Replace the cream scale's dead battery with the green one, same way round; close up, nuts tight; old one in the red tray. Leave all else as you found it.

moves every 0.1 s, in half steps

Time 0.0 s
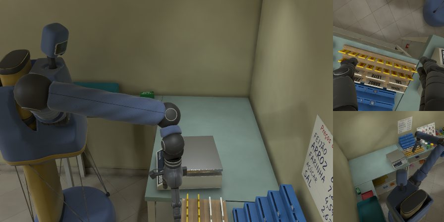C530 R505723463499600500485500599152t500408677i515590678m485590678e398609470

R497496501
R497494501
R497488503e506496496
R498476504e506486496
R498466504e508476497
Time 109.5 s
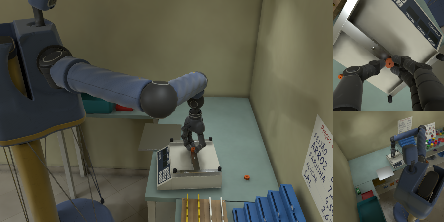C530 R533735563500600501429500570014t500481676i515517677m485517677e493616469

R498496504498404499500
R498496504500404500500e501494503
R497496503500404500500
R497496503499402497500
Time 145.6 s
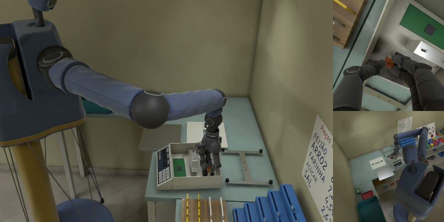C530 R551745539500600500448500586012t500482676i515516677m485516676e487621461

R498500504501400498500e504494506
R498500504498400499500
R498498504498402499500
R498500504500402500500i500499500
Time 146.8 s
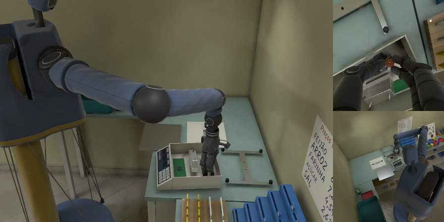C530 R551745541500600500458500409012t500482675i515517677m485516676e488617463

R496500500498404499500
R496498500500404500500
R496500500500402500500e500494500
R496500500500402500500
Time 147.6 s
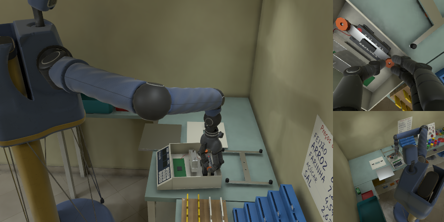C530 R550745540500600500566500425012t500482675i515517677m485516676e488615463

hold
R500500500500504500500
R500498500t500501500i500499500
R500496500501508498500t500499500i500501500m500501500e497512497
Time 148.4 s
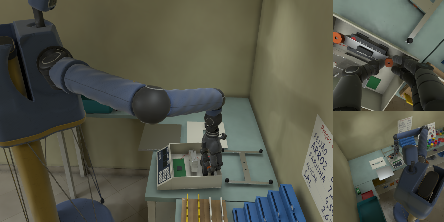C530 R551744540500600500537500407019t500479676i515520677m485520676e488617462

R499496502500600500500
R499496502500598500500t500499500i500502500m500501501e502506501
R497498501500600500500t500498500m500502501
R499496502500600500500m500502501
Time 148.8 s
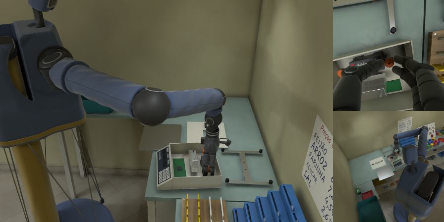C530 R551744540500600500465500406021t500477676i515522677m485521677e487619462

R498496499500602500500t500498501i500501501m500502501e499506497
R498496499501600498500
R498496499501600498500
R498498499500600500500e502506501
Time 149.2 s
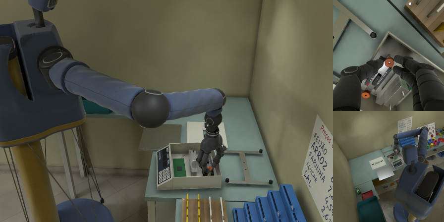C530 R551744540501600500411500454025t500475677i515523678m485522678e487621461

R498498499502600501500
R499496502502600501500
R496496498500600500500e500504500
R496496498500600500500
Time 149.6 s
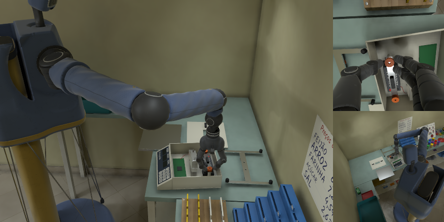C530 R551744540500600500403500526025t500475677i515523678m485522678e487621461

R497496501500598500500
R496498500500598500500
R496496500500598500500e500504500
R494496499500598500500
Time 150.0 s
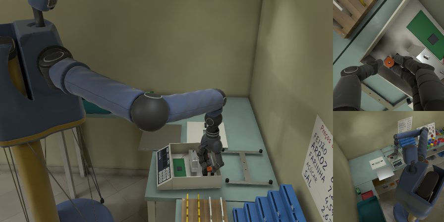C530 R551744540500600500445500583025t500475677i515523678m485522678e486623461

R496496500500596500500
R496498500502596501500e497504497
R497498501503596499500
R497498503501596498500
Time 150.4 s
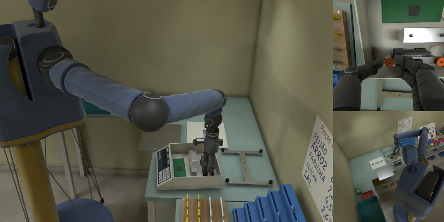C530 R551744539500600500512500599025t500475677i515523678m485522678e486623460

R495500502500594500500
R497500503500568500500
R497500501500530500500e502498501
hold
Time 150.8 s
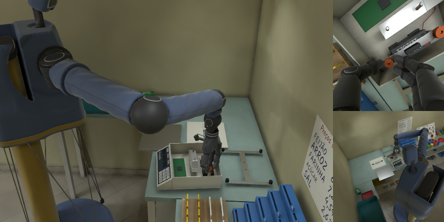C530 R551745540500600500557500582025t500475677i515523678m485522678e486624460

hold
R497496501500498500500t500502500i500498500m500498500
R497496501500496500500t500505500i500494500m500495500
R497496501500492500500t500505500
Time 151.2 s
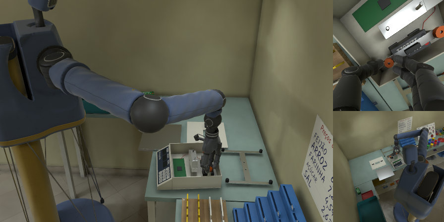C530 R551745540500600500556500583021t500477677i515521678m485521678e486624460

R497496501500490500500t500502499i500498499m500499499
R497496501500488500500t500505498i500497498m500498499
R497496501500486500500t500509496i500494497m500495498
R499496502500480500500t500511496i500493497m500493498
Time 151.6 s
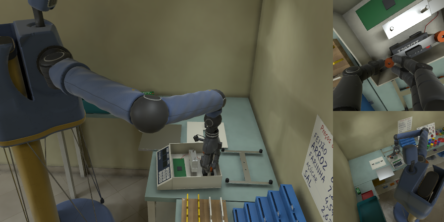C530 R551745539500600500549500587016t500480676i515518677m485518677e486624460

R499496502500470500500
R499496502500446500500t500510496i500493498m500493498
R499496502500420500500e503496503
R499496502498406499500
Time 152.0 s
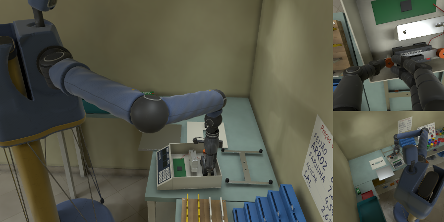C530 R551745539500600500512500599012t500481675i515516677m485516677e486624460

R499496502499400497500
R499496502500400500500t500509497e503494503
R499498502500400500500
R498498504498402499500
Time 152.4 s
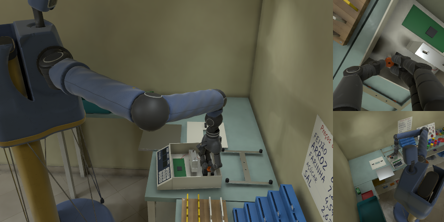C530 R551745540500600500443500582011t500482675i515516677m485515677e487622461

R498498504498402499500t500507498
R498498504500400500500t500506498i500495499m500497499e502494501
R497498501500400500500t500503499i500497499m500499499
R497498503500400500500
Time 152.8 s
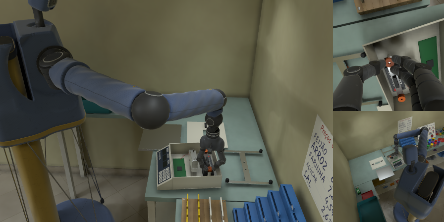C530 R552745540500600500403500523011t500482675i515517677m485515677e487621461

R497500503498400499500t500501500i500498500m500499500e502496501
R497500503498400499500
R497498503500400500500
R497500501500400500500i500497499e503494503
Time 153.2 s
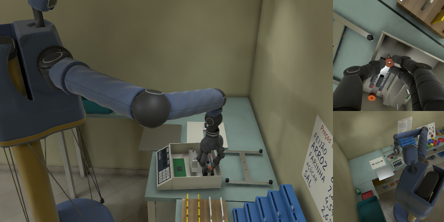C530 R551745540500600500412500452012t500482676i515517678m485516677e487621462

R497500501500400500500
R496500500498400499500
R496500500498402499500e503496503
R496500500500402500500m500499499
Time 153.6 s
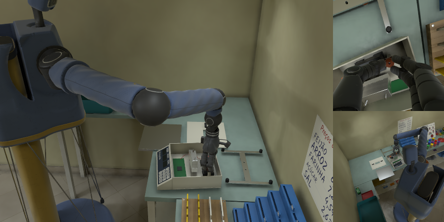C530 R551745541500600500467500406012t500482676i515517678m485515677e488619462

R497500501500400500500
R496500498500400500500e500496500
R496500498501400498500
R498500499500404500500
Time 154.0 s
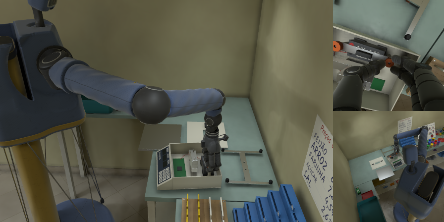C530 R551745540500600500539500408012t500481676i515517678m485515676e487618462

R498500499498438499500
R497500501498474499500
hold
hold
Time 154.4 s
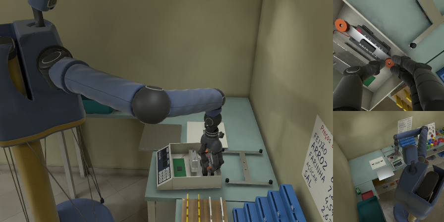C530 R551745540500600500563500423012t500481676i515516677m485515676e488618462

R500500500500504500500i500499500
R500498500500506500500t500501500e503496503
R498496499501508498500t500499500i500501500m500501500
R497494501501516498500t500498500i500502500m500502500
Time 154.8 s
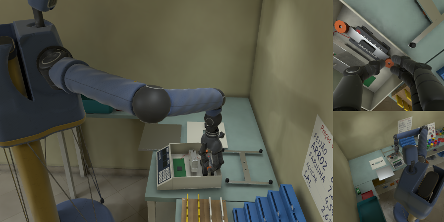C530 R551744540500600500561500421013t500481676i515516678m485516676e488617462

R499494502500546500500t500497500i500504500m500504500
R499496502500580500500
R499498502500596500500t500498500i500504500e502506501
R497496501500598500500t500498500m500503501
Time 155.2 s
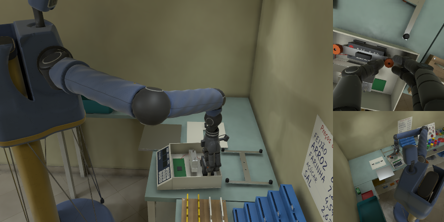C530 R551744540500600500517500401020t500478676i515520678m485519676e487618462

R499494502500598500500
R498496499500598500500i500501500m500503501e499506497
R498498499500598500500m500502501
R500498500500598500500
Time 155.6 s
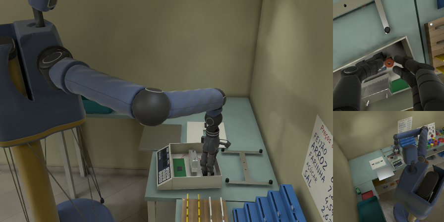C530 R551744540500600500447500415023t500476676i515522678m485522678e487619462

R498498499500598500500i500501500e499506497
R497496501501598498500
R497496501501598498500
R498496499500598500500e499506497
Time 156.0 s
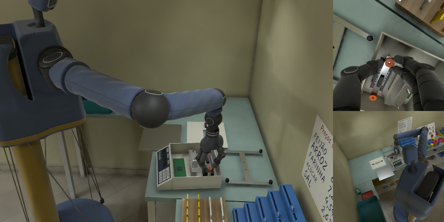C530 R551744540500600500404500471024t500476676i515523678m485523678e487621461

R498496499502598501500
R497496501500598500500
R496498498500598500500e500504500
R496498498500598500500
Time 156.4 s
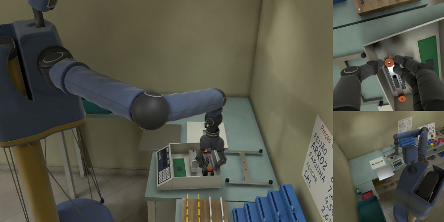C530 R551744540500600500409500542024t500476676i515523678m485523678e487622461

R497496501500598500500
R496496500500600500500e499506497
R496496500502598501500
R496496500502596501500
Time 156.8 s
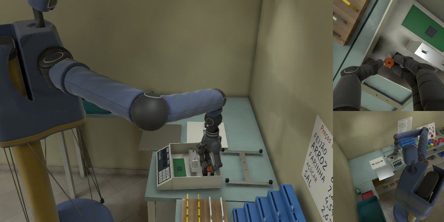C530 R551744540500600500459500591024t500476676i515523678m485523678e486623461

R496498500500598500500e499504497
R496498500500598500500
R497498503500600500500
R495502502500592500500
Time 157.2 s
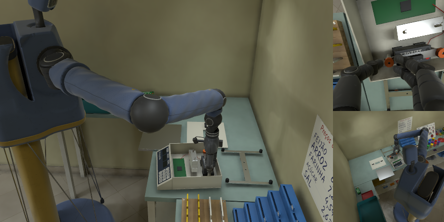C530 R551744539500600500530500595024t500476676i515523678m485523678e486624460

R497500503500558500500e502502501
hold
hold
hold
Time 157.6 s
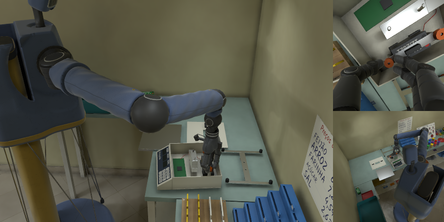C530 R551745540500600500553500585024t500476676i515523678m485523678e486624460

R497498501500498500500t500503500i500497500m500496500
R496498500500496500500t500504500i500496500m500495500
R496496500500492500500m500495500
R497496501501490498500t500498500i500496500
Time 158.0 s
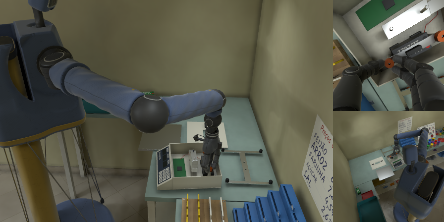C530 R551745540500600500550500587018t500479676i515519678m485519678e486624460

R499496502501488498500t500503499i500499500m500497499
R497496501500484500500t500507498i500497499m500495498
R498496499500464500500t500510497i500495498m500494497
R499496502500442500500t500507498i500496498m500495498
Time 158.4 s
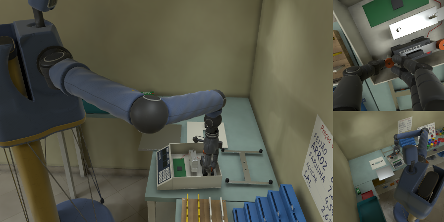C530 R551745539500600500531500595014t500481676i515518677m485517677e486624460

R499496502500424500500t500508497i500494498m500494498e506494507
R499496502498410499500t500508497i500494498m500494498
R499496502498404499500t500509497i500494498m500493498
R497498501500404500500t500509497i500494498
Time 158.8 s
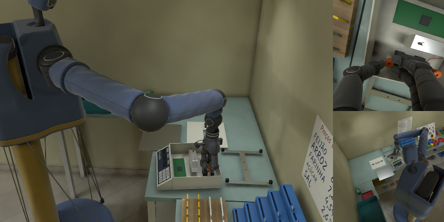C530 R551745539500600500467500594012t500482676i515516677m485515677e486623461

R499498502500404500500e503492503
R499498502500404500500t500509497i500494498
R498498504498404499500
R497498503499402497500
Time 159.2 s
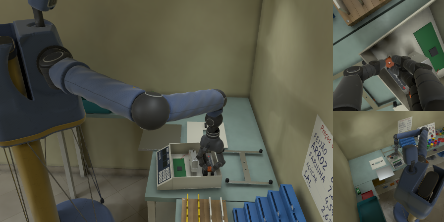C530 R552745540500600500414500550012t500482676i515516677m485515677e487622461

R497498503501402498500e501496503
R497498501500402500500
R497498501498400499500
R497498503498400499500e506496507
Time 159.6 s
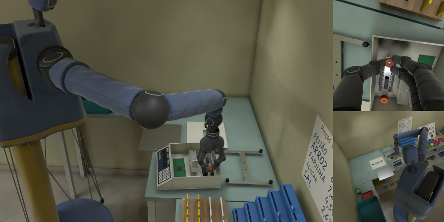C530 R551745540500600500402500480011t500482676i515516677m485515677e487621461

R497498503498398499500
R497498501500398500500
R497498501500400500500e503494503
R496498500498400499500
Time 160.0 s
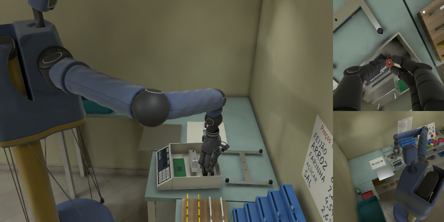C530 R551745540500600500441500419011t500482676i515516677m485515677e487620462

R496498500498400499500
R497500501500400500500e503496503
R498500499500400500500
R496498498500400500500
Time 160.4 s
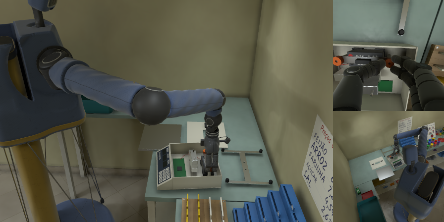C530 R551745540500600500511500401011t500482676i515516677m485515677e488618462

R496500498498400499500e503496503
R498500499499410497500
R498498499501444498500
hold
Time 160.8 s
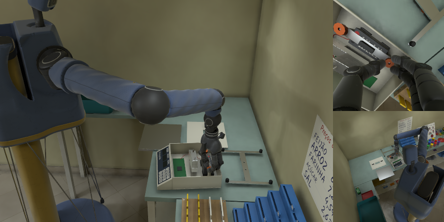C530 R551745540500600501559500419011t500482676i515516677m485515677e487618462

hold
hold
Rt500505498i500498499m500497499
R500498500498504499500t500499500i500501500m500501500
R500496500498508499500t500498500i500502500m500502500
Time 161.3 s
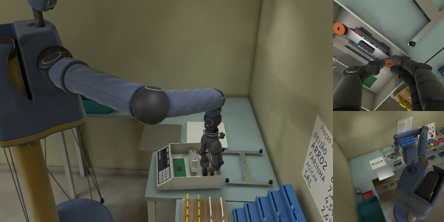C530 R551745540500600500558500418013t500480676i515516677m485516677e487618462

R499494502500516500500t500498500i500503500m500503500
R499494502500548500500t500498500i500503500m500503500e503498503
R499496502500580500500
R499496502500596500500
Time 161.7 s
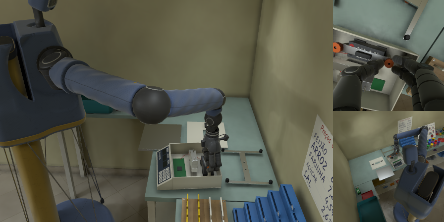C530 R551744540500600500520500402019t500478676i515519677m485519677e488617462

R498496499500600500500e499508497
R500494500501598498500
R497496501500598500500i500501500m500502500
R497498501502598501500t500499500i500502501m500503500e503506503
